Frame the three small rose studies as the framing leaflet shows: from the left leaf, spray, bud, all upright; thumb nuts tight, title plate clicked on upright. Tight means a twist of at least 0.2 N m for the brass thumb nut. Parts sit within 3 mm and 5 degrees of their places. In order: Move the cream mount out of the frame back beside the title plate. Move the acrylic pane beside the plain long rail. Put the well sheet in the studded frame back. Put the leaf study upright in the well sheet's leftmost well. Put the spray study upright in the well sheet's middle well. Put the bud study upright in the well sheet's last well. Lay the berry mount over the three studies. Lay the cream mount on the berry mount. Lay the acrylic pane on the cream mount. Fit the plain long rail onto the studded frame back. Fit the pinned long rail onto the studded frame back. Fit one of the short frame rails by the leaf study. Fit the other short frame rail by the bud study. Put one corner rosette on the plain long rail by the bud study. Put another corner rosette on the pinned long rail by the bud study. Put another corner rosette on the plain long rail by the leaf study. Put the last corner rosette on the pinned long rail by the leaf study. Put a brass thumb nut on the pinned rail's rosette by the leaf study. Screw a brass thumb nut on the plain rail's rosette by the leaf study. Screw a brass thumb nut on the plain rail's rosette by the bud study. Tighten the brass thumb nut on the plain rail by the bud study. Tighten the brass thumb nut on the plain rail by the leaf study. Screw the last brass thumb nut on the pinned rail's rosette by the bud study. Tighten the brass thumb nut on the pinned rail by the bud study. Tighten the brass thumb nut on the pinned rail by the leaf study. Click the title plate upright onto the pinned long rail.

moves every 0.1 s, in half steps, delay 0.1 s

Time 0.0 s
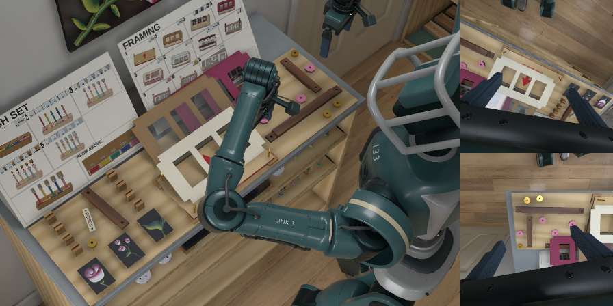C557 R577828555499600500443500418110e652762556 L522826476500600500443500418110e503795407

hold
R501500502
R505498504500502500500
R511496510503504501500
R517494516503506501500
R525494522503506501500e525500494
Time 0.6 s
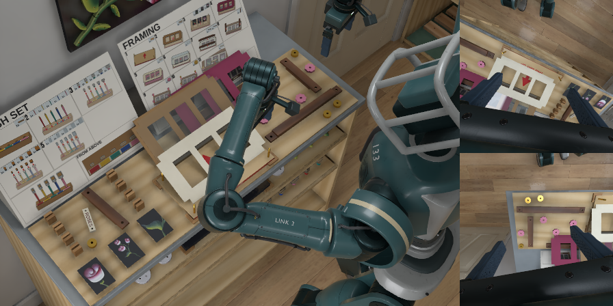C557 R579828556499600501442500419110e655762556 L522826476500600500443500418110e503795407

R531492528503508501500e532500492
R538490531504512500500e540502492
R546490533506514501500e544506491
R552492534504514502500e551510492
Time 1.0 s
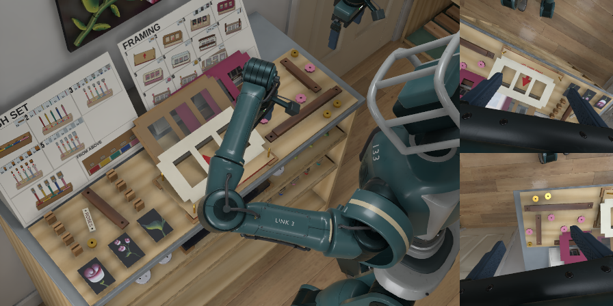C557 R586826562499600504436502424110e663763554 L522826476500600500443500418110e503795407

R556496534503514501500e556516491
R559498531503516501500e556520491
R562502528501516502500e557526490
R562506525499514503500e557532490
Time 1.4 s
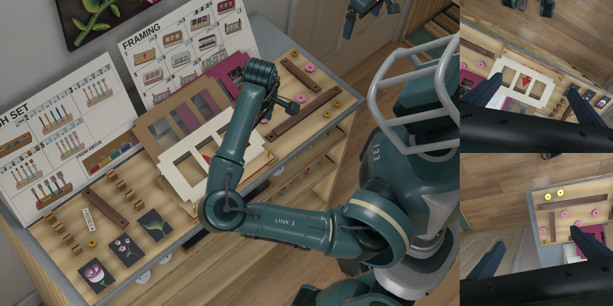C557 R599825569497600506427502431110e676768552 L522826476500600500443500418110e503795407

R560514521497514502500e557538493
R556520515495512503500e552544496
R550524509494510501500e548550498
R544528503494508501500e542554500
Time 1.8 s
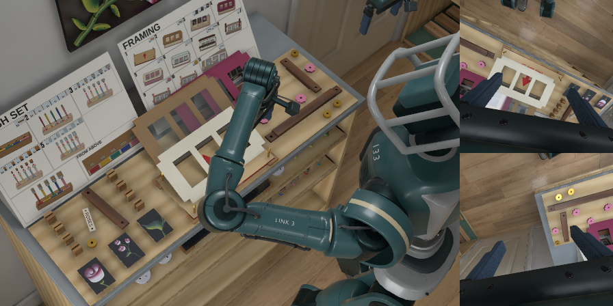C557 R611828574495600503421498439110e688778551 L522826476500600500443500418110e503795407

R534534498492506503500e535556504
R526536493492502503500e528558506
R517536489492498503500e521562511
R510536486493494500500e509560515
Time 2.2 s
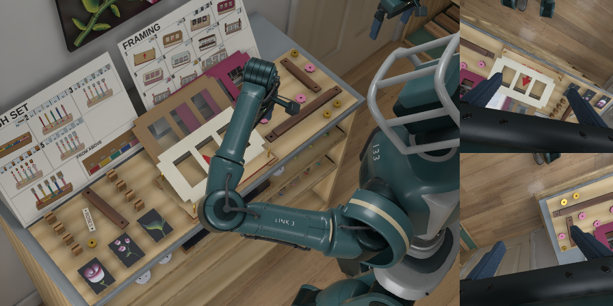C557 R619835573493600498419493442110e694790552 L522826476500600500443500418110e503795407

R501536483493492500500e503556517
R494534483496490500500e497556518
R488528481497488499500e490556522
R483524480497486499500e484548524
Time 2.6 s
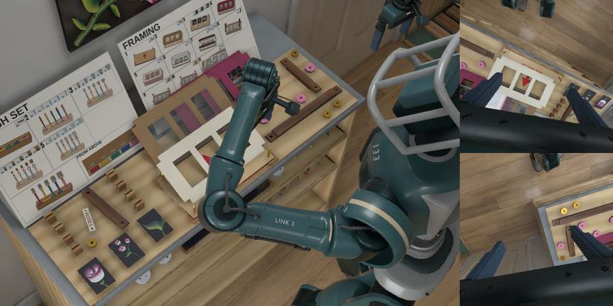C557 R618843570492599493423489437110e694802556 L522826476500600500443500418110e503795407

R481522481499486498500e479536523
R481518484501486497500e477532524
R481512484503486498500e476528522
R479508485505486497500
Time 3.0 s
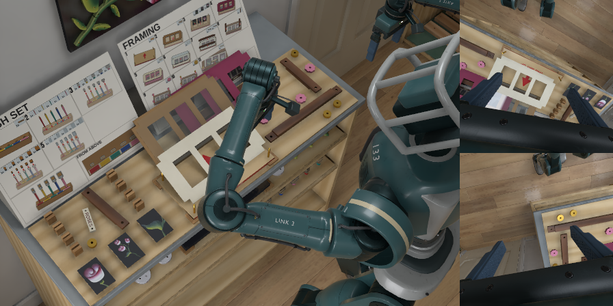C557 R614847566494599492430490429110e689810561 L522826476500600500443500418110e503795407

R482508486505486497500
R484506489505486497500
R486502492505488497500
R487500494505490497500
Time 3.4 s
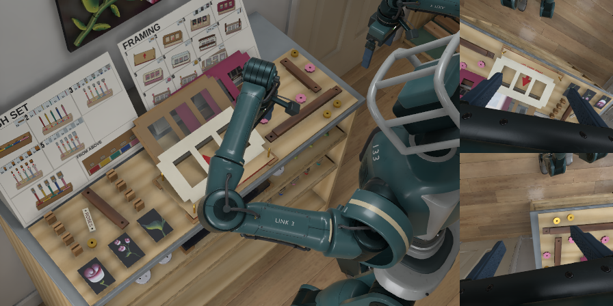C557 R611849563498600495438495422110e684812564 L522826476500600500443500418110e503795407

R489500493505492497500
R491500494506492499500e486500508
R493500497504494500500e491496505
R496500498502496499500
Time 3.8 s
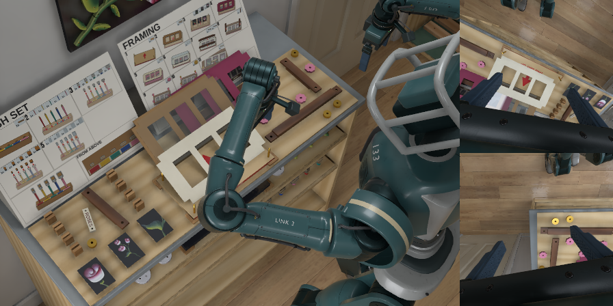C557 R608849562499600500442499418110e681812566 L522825476500600500443500418110e503795407

hold
hold
hold
L489514460e502490447
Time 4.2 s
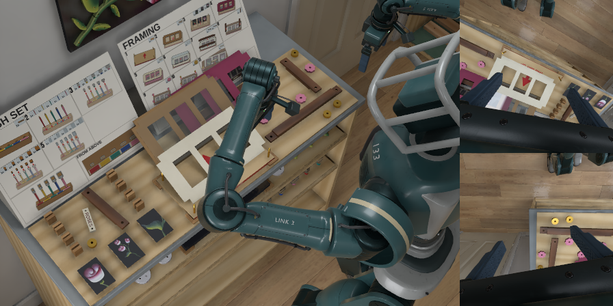C557 R608849561500600500443500418110e680813567 L522826476500600500443500418110e503795407

L478530419e508486399
L476536400e511504385
L477534402e514524390
L474536405
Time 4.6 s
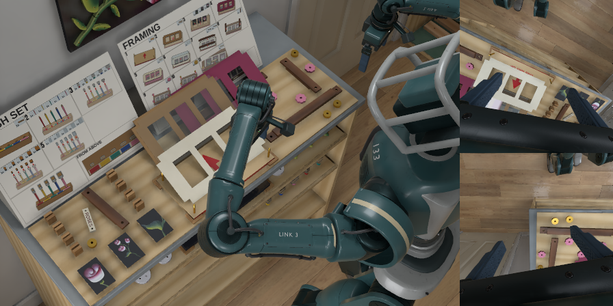C557 R608849561500600500443500418110e680812567 L518832460500600500443500418110e505796385

L473536404
L475536403
L475536403
L475536403
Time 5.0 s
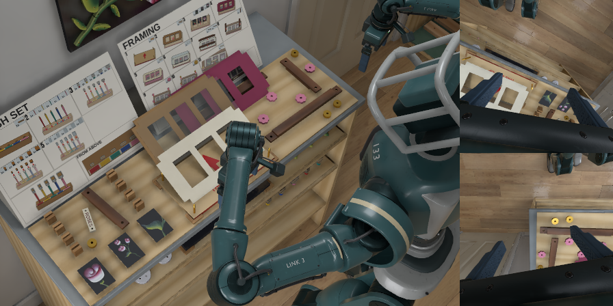C557 R608849561500600500443500418110e680812567 L513839439500600500443501418110e513804363

L475534403
L476534404
L477532410
L486520443
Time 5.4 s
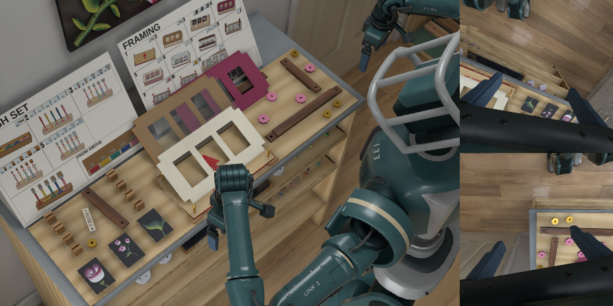C557 R608849561500600500443500418110e680812567 L507847418500600500443501418110e528810345

hold
hold
hold
L500500500
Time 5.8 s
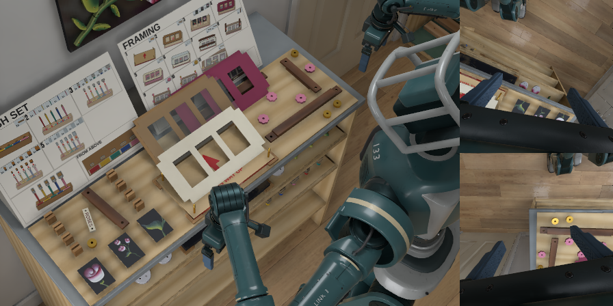C557 R608849562500600500443500418110e680812567 L506849413500600500443500418110e529811344

hold
B501501499
B502505497
B505510494
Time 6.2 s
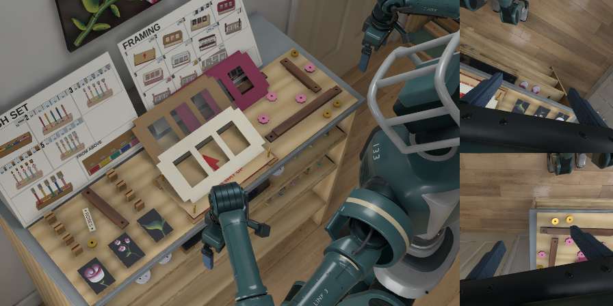C557 R608849561500600500443500418110e680812566 L505848413500600500443500418110e528811344

L499502498 B508516491
B510520488
R498500501 B512525485
B514528482
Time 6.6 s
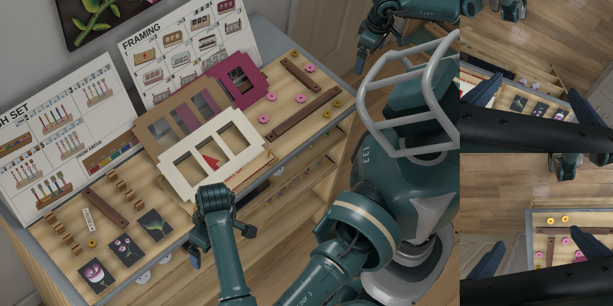C557 R604849557500600500440500420110e676812559 L496849413500600500440500420110e517811342

B516532480
B517534479
B518535479
B519536478
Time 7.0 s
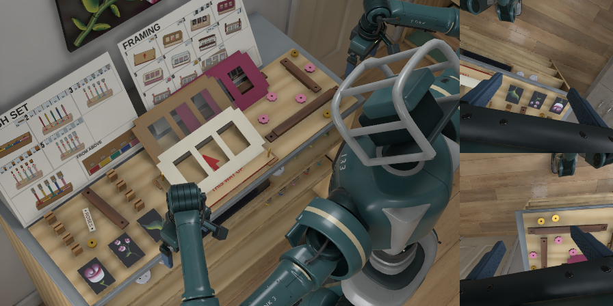C557 R597849550500600500435500424110e669812548 L480849413500600500435500424110e497811342

B519536478
B518536478
B517534479
B516532480
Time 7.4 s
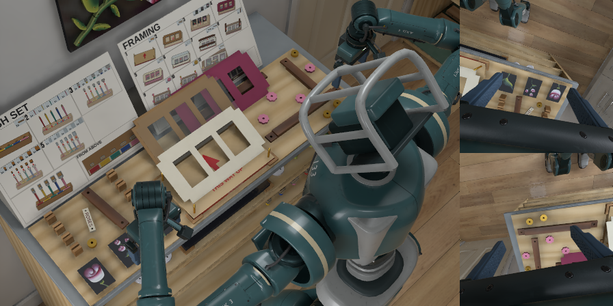C557 R588849544500600500431500428110e660812537 L463849414500600500431500428110e475811342

B514529482
B512525484
B511521487
B509516490
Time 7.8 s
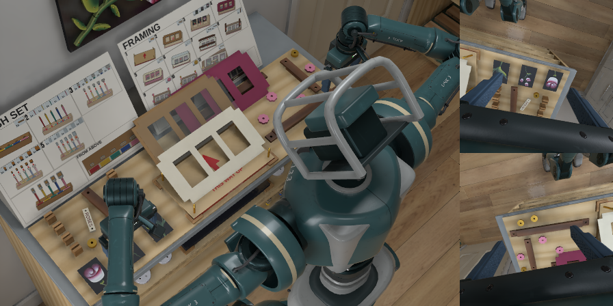C557 R582849539500600500427500432110e654812529 L451849416500600500427500432110e459811343

B506511493
B502506496
hold
hold
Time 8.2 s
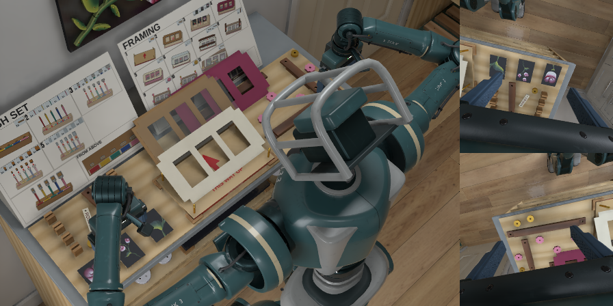C557 R580849538500600500426500433110e652812527 L447849417500600500426500433110e455811344

hold
hold
hold
hold
R500504500 L500504500
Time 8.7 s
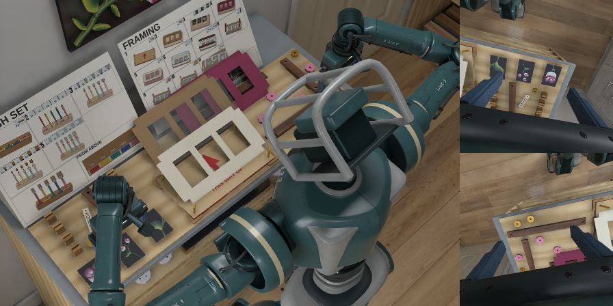C557 R581849538500600500426500433110e652812527 L448849417500600500426500433110e455811344

R500518500e500518500 L500518500e500518500
R500534500e500536500 L500534500e500536500
R500544500e500544500 L500542500e500544500
R500540500e499542501 L500538500e500542500
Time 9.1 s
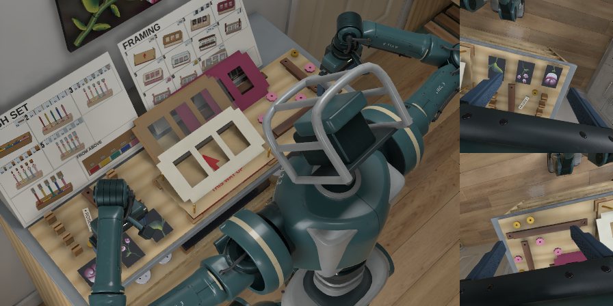C557 R581854538500600500426500433110e652818526 L448854417500600500426500433110e455817344

R500528500e499532501 L500528500e500532500
L500512500
hold
hold
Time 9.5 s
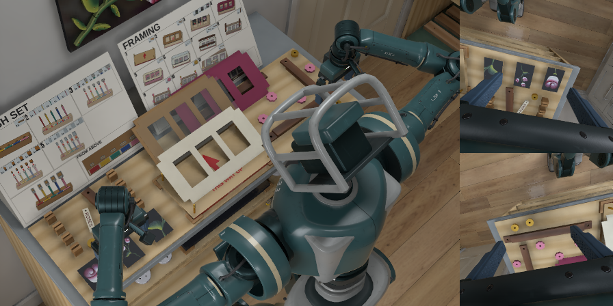C557 R580859538500600500426500433110e652822527 L447859417500600500426500433110e455821344

hold
hold
E498499
E493497
E487495
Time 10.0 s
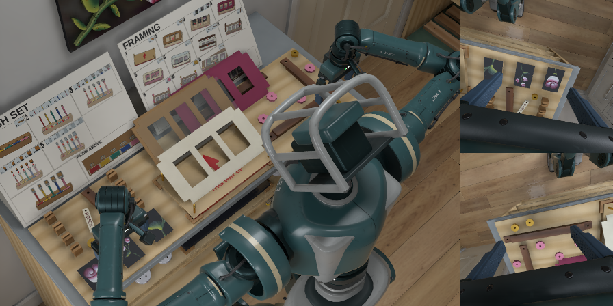C557 R581859538500600500426500433110e652822527 L448859417500600500426500433110e455821344

E488495
hold
hold
hold
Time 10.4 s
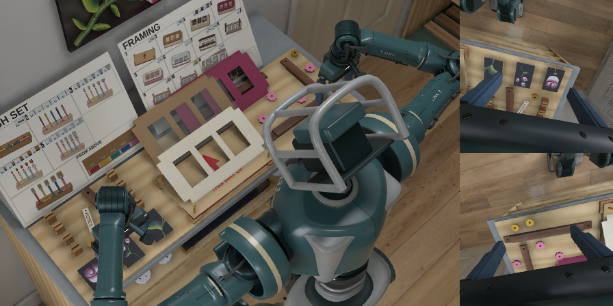C557 R581859538500600500426500433110e652822527 L448859417500600500426500433110e455821344

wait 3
L522508536503500503500
L545518573507500507500
L554522589509500508500
L555520588509500508500
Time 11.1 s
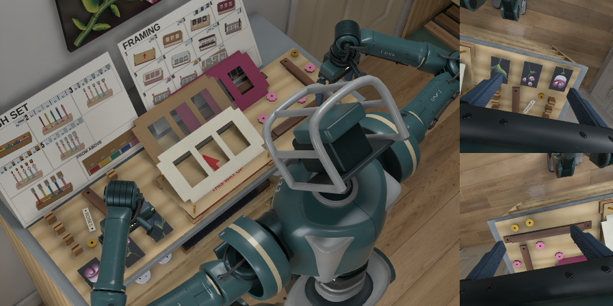C557 R581859538500600500426500433110e652822527 L454861427497600503426500433110e449820353

L554520587509500508500
L554520587507500507500e462490595
L555520588507500507500
L554520589510500507500
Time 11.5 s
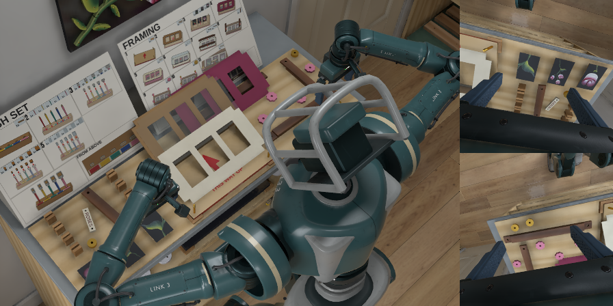C557 R580859538500600500426500433110e652822527 L465865445492599508426499432110e440818374

L554522587510500507500
L554520587510502507500
L554520587509502508500e503502613
L554520587509500508500e514500615
